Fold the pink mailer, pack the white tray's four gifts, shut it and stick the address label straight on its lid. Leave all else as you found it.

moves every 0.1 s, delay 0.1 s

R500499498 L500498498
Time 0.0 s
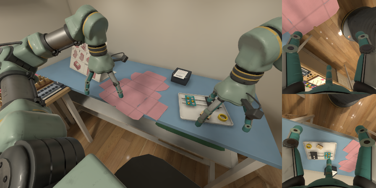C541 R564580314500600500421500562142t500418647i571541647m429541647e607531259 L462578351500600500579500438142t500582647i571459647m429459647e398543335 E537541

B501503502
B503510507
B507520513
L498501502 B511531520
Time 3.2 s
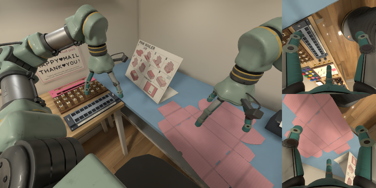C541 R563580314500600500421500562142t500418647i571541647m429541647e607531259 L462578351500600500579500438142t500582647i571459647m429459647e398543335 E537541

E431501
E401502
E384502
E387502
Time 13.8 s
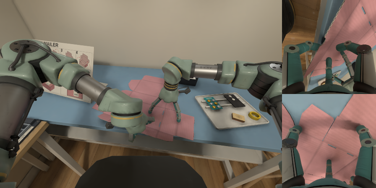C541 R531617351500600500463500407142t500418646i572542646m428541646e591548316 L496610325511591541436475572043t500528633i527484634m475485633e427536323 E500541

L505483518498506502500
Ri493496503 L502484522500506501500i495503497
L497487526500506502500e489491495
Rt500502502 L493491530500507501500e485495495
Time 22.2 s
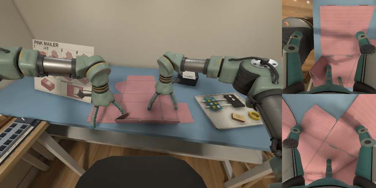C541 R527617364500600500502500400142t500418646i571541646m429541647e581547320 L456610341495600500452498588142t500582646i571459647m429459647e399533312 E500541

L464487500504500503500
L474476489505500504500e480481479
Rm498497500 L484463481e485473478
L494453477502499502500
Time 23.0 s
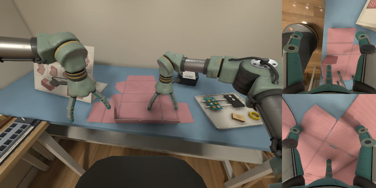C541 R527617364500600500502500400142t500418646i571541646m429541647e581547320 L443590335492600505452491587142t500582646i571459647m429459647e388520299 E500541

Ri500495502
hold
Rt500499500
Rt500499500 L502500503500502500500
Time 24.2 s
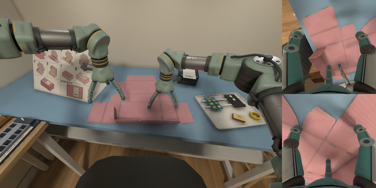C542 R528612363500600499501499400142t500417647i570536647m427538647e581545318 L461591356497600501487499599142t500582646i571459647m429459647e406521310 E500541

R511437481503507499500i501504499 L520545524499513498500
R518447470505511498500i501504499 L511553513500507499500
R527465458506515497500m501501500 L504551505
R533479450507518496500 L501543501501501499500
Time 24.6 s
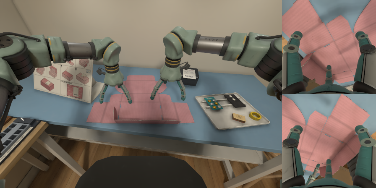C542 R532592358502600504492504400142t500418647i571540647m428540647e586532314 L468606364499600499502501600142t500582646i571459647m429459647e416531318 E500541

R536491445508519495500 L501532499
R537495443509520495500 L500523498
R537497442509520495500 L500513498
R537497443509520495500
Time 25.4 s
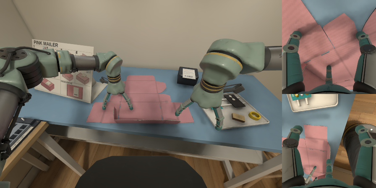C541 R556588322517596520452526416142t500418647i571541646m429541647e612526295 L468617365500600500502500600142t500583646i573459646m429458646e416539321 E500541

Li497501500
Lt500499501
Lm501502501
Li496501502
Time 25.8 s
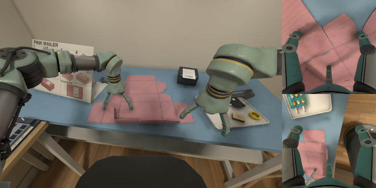C541 R558588319520596520449528418142t500418647i571541646m429541647e614526293 L468617365500600500502500600142t500583646i572459645m428458646e416539321 E500541

Li496501502
hold
R498498499 Lt500499500
Li495501502m502502501
Lt500498500
Li495502502
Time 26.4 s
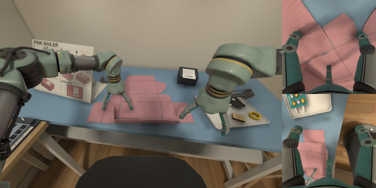C541 R558588319520596520449527418142t500418647i571541646m429541647e614526293 L468617365500600500502500600142t500582646i572458646m428458646e416539321 E500541

Li495502503
Lt500498501
Li494502503m502503501
R499508501
R498525503 Li494503502
R497541505
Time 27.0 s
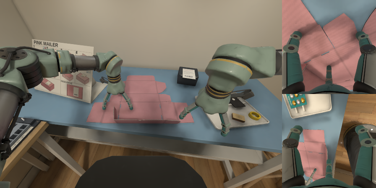C541 R557589319520596520449528418142t500418647i571541646m429541647e614526293 L468617365500600500502500600142t500582646i572458646m428459646e416539321 E500541

R495550506 Lt500498501m503503502
R496549511
R498544517 Li494503503
R499529528499500501500
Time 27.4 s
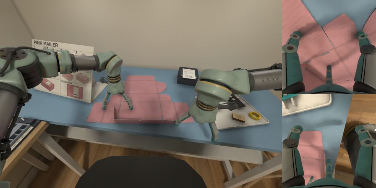C541 R556605322520596520449527418142t500418647i571541646m429541647e613535298 L468617365500600500502500600142t500582646i572459646m428459646e416539321 E500541

R497511538496500503500 Li493503503
R491497542492499506500
R483492539488499509500 Lm504503502
R472494531486499510500
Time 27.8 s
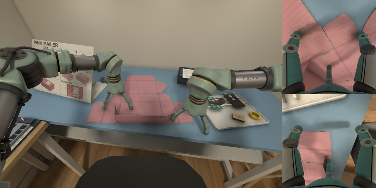C541 R555610334516598514449520416142t500418647i571541646m430541647e611540301 L468617365500600500502500600142t500582646i572459646m428459646e416539321 E500541

R462497520488499509500 Lt500497502
R455501507491500507500m498500500
R455504493
R463507485m498500499 Li492503503
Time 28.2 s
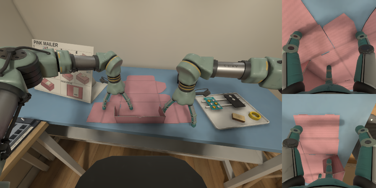C541 R543609340506600501448504414142t500418647i571541646m430541647e603542308 L468617365500600500502500600142t500582647i572459646m429459646e416539320 E500541

R473508481
R484507484 Lt500498500
R492504490m499501499
R502498501m499502499 Li492504503
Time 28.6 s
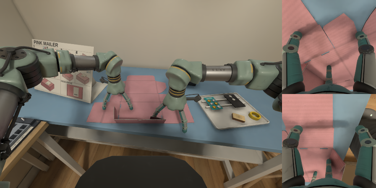C541 R534612335505600500448503415142t500418647i571541646m429540647e597545312 L468617365500600500502500600142t500582647i571459646m429459646e416539320 E500541

R513492513
R525488520m500501500
R535489519
R538489510501500499500m501500501
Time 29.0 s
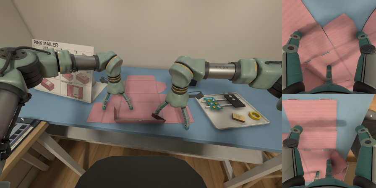C542 R539610339505600500448503415142t500418647i571541646m428541646e599544311 L468617365500600500502500600142t500582646i571459646m428459646e416539321 E500541

R535486499504499498500 Lm505503503
R526476488505499497500
R515464479504500497500 Lt500497501m505503502
R507454475
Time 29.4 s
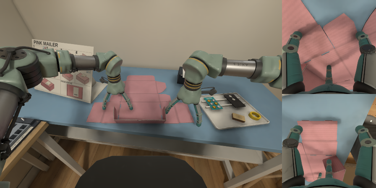C542 R550604338507600504449507414142t500418647i571541646m429541647e607540304 L468617365500600500502500600142t500582646i571459646m429459647e416539320 E500541

R501451474
R500459479
R499475487 Li491504503
hold
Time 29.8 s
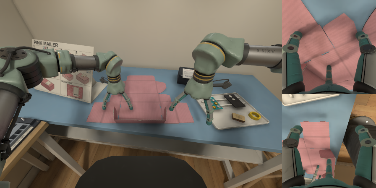C541 R551590331508600505448508415142t500418647i571541646m429541647e610531300 L468617365500600500502500600142t500582646i571459646m429459647e416539321 E500541

Lm505503502
hold
hold
R500500502500505501500t500508500i492496500m507496500 L496491499t500490501i489506501m509505501
R500501505500510502500t500512500i489494500m511494500 L492477499500499500500t500487500i488507500m511506500
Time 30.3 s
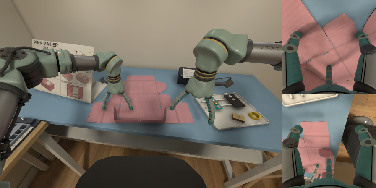C541 R551588330508600504448508415142t500418647i571541646m429541647e610530299 L468617365500600500502500600142t500582646i571459646m429459646e416539321 E500541

R501502506499515503500t500511500i490494500 L488465498500496500500t500488500i489506500m510506500
R501502506499517503500t500508500i490494500m508495500 L485460496500491499500t500493499i491505499m508505499
R501502505499517503500t500506500i490494500m509494500 L483468493499485499500t500495500i490506500m509506500
R501502506499517503500t500505500i490494500m509494500 L482478492499481499500t500495500i490506500m510506500
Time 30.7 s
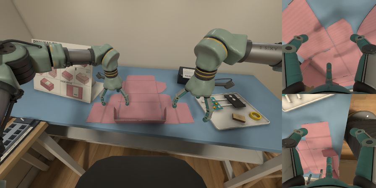C542 R551589331506600502437506423120t500432647i558533647m441535647e610532298 L465608364500600500499500600119t500568647i557467647m441466647e413534318 E500541

R501503506499516503500t500505499i490494500m509495499 L482489492498478499500t500494500i489506500m510506500
R501503506499517504500t500507500i490494500m509495500 L483495493498477499500t500493500i490506500m510505500
R501503506500517504500t500508500i490494500m510494500 L484499492498476498500t500492500i490506499m510506500
R501503506500517503500t500509500i490494496m510494500 L485501492499477498500t500491500i490506495m510506497
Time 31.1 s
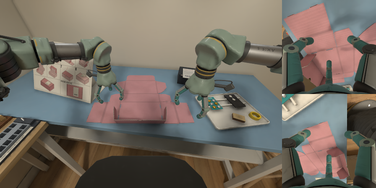C542 R552591334503600500423502437096t500439647i545526647m452528647e611534299 L459603362502600499475502597094t500560647i544474647m453473647e408531315 E500541

R501502506500516503500t500508500i489494492m510494496 L484502491499477498500t500491500i490506491m510506493
R501502506499516503500t500508500i488494487m510494491 L484503492499477499500t500491500i489507488m510506489
R501503506499516504500t500509500i490494490m511494487 L484504492498477499500t500490497i490506491m511506489
R502504507499517504500t500511493i491495494m510495490 L485504492498477499500t500488492i491505495m510506493
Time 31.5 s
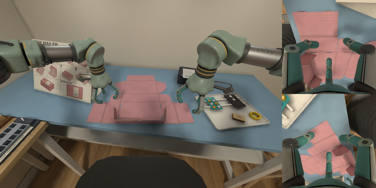C542 R552592336499600500412499453067t500450647i531518638m465520643e612537299 L454604360504600498450504587066t500549647i531482638m467481640e401533312 E500541

R502504507499517503500t500512489i492495498m510495494 L485504492498477499500t500488489i492504498m510505496e487504493
R502505507499517503500t500512487i495497499m508495498e501506500 L485503492499476499500t500488490m506503499e485504492
R502505507499516503500t500511492i497498500m505497500 L484503492499476499500t500490494m504502500e486504492
R503507507499516503500t500509496m503498500 L484503492499477498500t500492497i499501500e485506492
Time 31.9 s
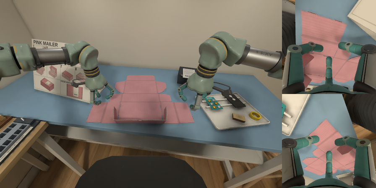C542 R552593339494600499404494471040t500466636i521512633m477513633e613540299 L449606358506600497429506570039t500533636i521488632m479488633e396534310 E500541

R504509508499516504500t500506499 L485504492498477498500t500494499
R506511510500517503500t500505500 L485504492498477498500t500495499
R509516511500515503500t500495502i496498498m504498498 L485504492498477499500t500500499i491505495m509505494
R511520512500513502500t500502500i500500499m500499500 L485503492499477499500t500499500i500500501m500500499
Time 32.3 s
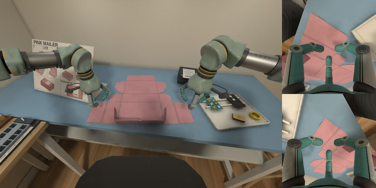C542 R554597342490600499401490490031t500475633i520511633m480511633e614543298 L444607356509600498413509548031t500524633i520489632m480488633e390536306 E500541

R512523511500509502500i501501500m499500500 L485503492499477499500i502499501m498499501
R513525511 L485503492499477498500
R512524510 L485504492498477498500
R511521509 L485504492498478499500
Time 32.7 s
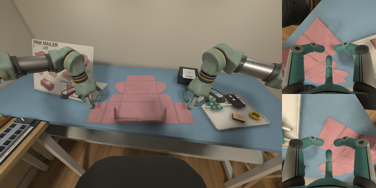C542 R557604346488599500401488502029t500477633i520511632m481511632e616548297 L439609353511599499403511523029t500523633i519489632m481489632e385538303 E500541

R507513505 L490502494499484499500
R504506502
hold
hold
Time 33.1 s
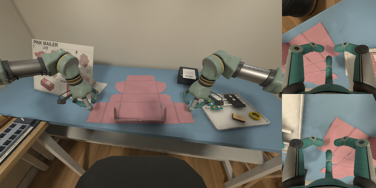C542 R560610348488599500401488502030t500477633i520512632m480511632e617552297 L435610351512599500401512502030t500523633i520489632m480489633e381540300 E500541

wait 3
R500498498 L499499498
hold
L499498498
hold
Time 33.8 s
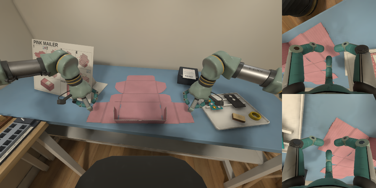C542 R561610348488599501401488502030t500477633i520512632m480511632e617552297 L435610351512599500401512502030t500523633i520489632m480489633e381540299 E500541

hold
hold
R500509499 L500509499
R500519499 L500519499
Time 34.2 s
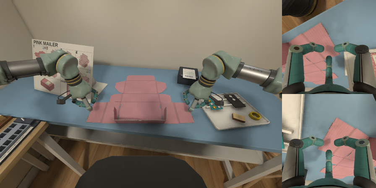C542 R561610348488599501401488502030t500477633i520512632m480511632e617552297 L435610351512599500401512502030t500523633i520489632m480489633e381540299 E500541

R500524499 L500525499
R500522500 L500522499
R500516500500500500500 L500516499
R500512500 L501512498
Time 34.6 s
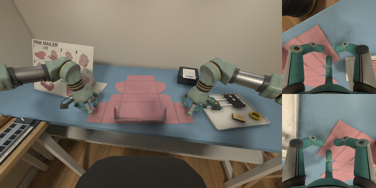C542 R561618348488599500401488502030t500477633i520512632m480511632e617555297 L435618351512599500401512502030t500523633i520489632m480489633e381544300 E500541

R496506499 L504507499
R493502499 L507503499
R490501499 L509501499
R491501499 L509501499
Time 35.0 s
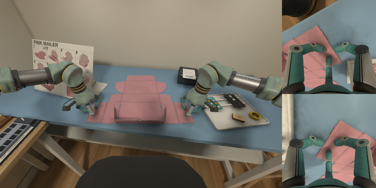C542 R559620349488599500401488502030t500477632i520512632m480511632e616557298 L436620352512599500401512502030t500523632i520489632m480489633e381545301 E500541

R493501499 L507500499t500500501
R495500499500500501500t500500501 L505500499500500499500
R497499499500500506500t500501501 L503499499500500494500
R499498499500499512500t500502501 L502498499500500488500
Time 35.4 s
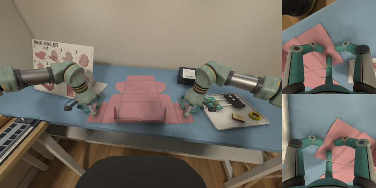C541 R558620349488599501401488502031t500475632i520512632m480511632e615557299 L438620352512599500401512502031t500525633i520489632m480489633e382545302 E500541

R500497499500499517500 L500496499499500483500t500496500
R501495499500499519500t500504500 L500495499500500482500
R501494499500500518500t500504500 L500494499500501482500
R500493499500500517500t500505500 L500493499500501483500t500495499
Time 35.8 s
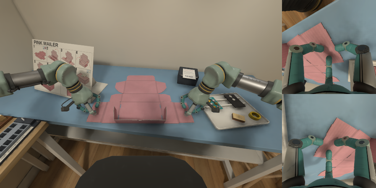C542 R558618349471596501404471502031t500475634i520512632m480511632e619560295 L437618352529596500404529501031t500525634i520489632m480489633e378549298 E500541

R500493499500500515500t500505499 L500492499500500485500
R499491499500500512500 L500491499500500488500t500494498
R498489499500500508500t500506497 L502489498500500492500t500494497
R496487498 L504487498t500494497
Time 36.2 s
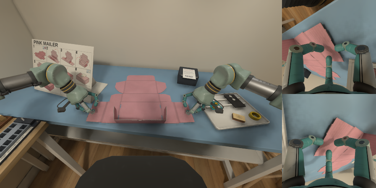C542 R558616349457590501410457502031t500475635i520512632m480511632e623563290 L437616351543590500410543501031t500524634i520489632m480489633e373552293 E500541

R494486498500499500500t500506497 L506485498500501500500t500494497
R492485498500499497500 L508484498500501503500
R489484499500499496500t500505498 L511484498500500505500
R487483499500500495500 L513484498500500505500e511483511
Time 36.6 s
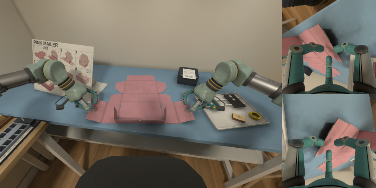C542 R557611349458591501410457502029t500478632i520512632m480511632e623562290 L438611351543590499410543502029t500521632i520489632m480489633e373551293 E500541

R484483499 L516483498e511486511
R482483499t500503500 L518483498t500498500
R480485499t500501501 L520485498t500499501
R478486499t500500502 L521486498t500500502
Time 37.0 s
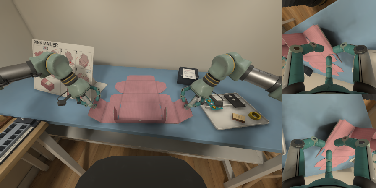C542 R553606349461592501408461502027t500481630i520512632m480511632e620558293 L442606351539592500408539502027t500519630i520489632m480489633e376546296 E500541

R476489499t500498502 L523489498t500501503
R476492499t500497503 L523492498t500503503
R479496499 L521496498
R482498499t500496504 L518498499t500504503
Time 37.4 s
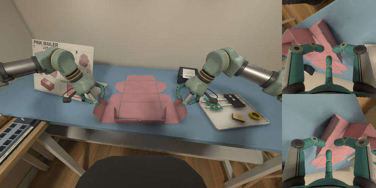C542 R546602349461592501408461502027t500481630i520512632m480511632e617556297 L449602351539592500408539502027t500519631i520489632m480489633e379544298 E500541

Rt500495504 L512500499t500505504
R495501499500499499500t500494505 L505501499500500501500
R508504499500499493500t500494505 L492504499500500507500t500506504
R519507499500500487500t500493505 L480507499500500514500t500507504
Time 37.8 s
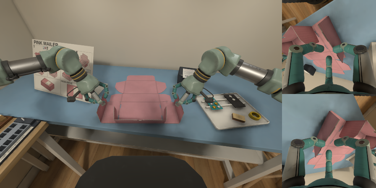C541 R543602349462592501408462502027t500481631i520512632m480511632e615556299 L453601351539592500408539502027t500520631i520489632m480489633e381543301 E500541

R529511499500500482500t500493505 L471511499500500519500
R532513499500500481500t500492505 L469513499500500520500t500507505
R524511499500500486500 L477510499500500514500
R513505499500500492500 Lt500500501
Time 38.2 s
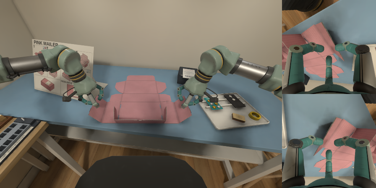C542 R552605349480598500402480502032t500474635i520512632m480511632e614552299 L443605351520598500402520502032t500527635i520489632m480489633e382540301 E500541

Rt500503498 L495499498500500503500t500497498
Rt500504497 Lt500496497
Rt500504497
hold
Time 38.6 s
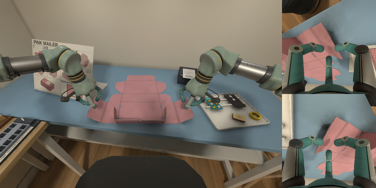C542 R555606349484599500401484502031t500476634i520512632m480511632e614551299 L441606351516599500401516502030t500524634i520489632m480489633e383538301 E500541

R500494508 L501494508
R500486523500500499500 L500486523
R494484538 L506484538500500501500
R483491546500500498500 L517492546
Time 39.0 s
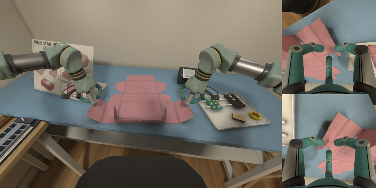C542 R555604353484599500401484502030t500477633i520512632m480511632e613550301 L441604355515599500401515502030t500523633i520489632m480489633e384538302 E500541

R473504547500500498500 L528505547500500502500
R467515545500500497500 L534515545500500502500
R469523537 L531522536501500502500
R475530524 L525529524501500502500
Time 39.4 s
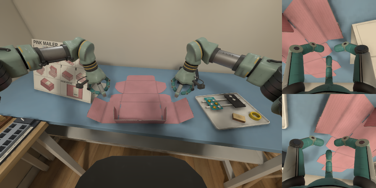C542 R546605369487599499401487502030t500477633i520512632m480511632e599548311 L450605371513599499401513502030t500523633i520489632m480489633e399538312 E500541

R483532512 L517532512
R490529504 L510530504
R495523501 L505524501
R498518500 L502518499
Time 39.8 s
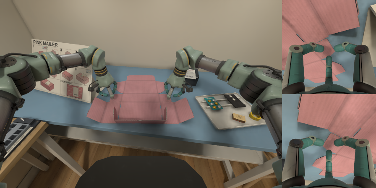C542 R541616374488599499401488502030t500477633i520512632m480511632e589554316 L455616376512599499401512502030t500523633i520489632m480489633e409544318 E500541

R497512499 L503512499
R494506499 L506506498
R491501499 L509501499
R490501498 L510501499
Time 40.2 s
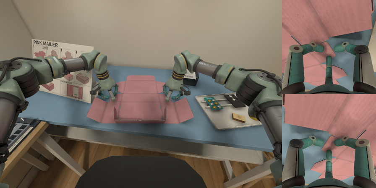C542 R539620374488599500401488502030t500477632i520512632m480511632e588557317 L457620376512599500401512502030t500523632i520489632m480489633e409547319 E500541

R492501499t500500501 L508501499
hold
R496500498500499504500 L504500498500500495500
R497498498500499512500 L502498498500500488500t500498500
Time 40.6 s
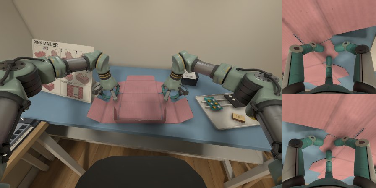C542 R538620375488599500401488502031t500476632i520512632m480511632e587557318 L458620376512599500401512502031t500525633i520489632m480489633e411548320 E500541

R499495498500499519500 L501495498500500480500t500497500
R500492498500500524500t500503500 L500492498499500476500t500496500
R499490498500500521500t500504500 L500489498499501479500
R498488498 L502488498t500495499
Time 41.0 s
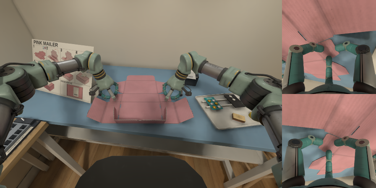C542 R538618374469595501405469502032t500474634i520512632m480511632e592561315 L459618376531595500405531501032t500526634i520489632m480489633e405551317 E500541

R496486498t500506499 L504486498t500494498
R494483498t500507498 L507483498501500497500t500493498
R491480498t500508497 L509480498t500493497
R488480498 L513479498t500492497
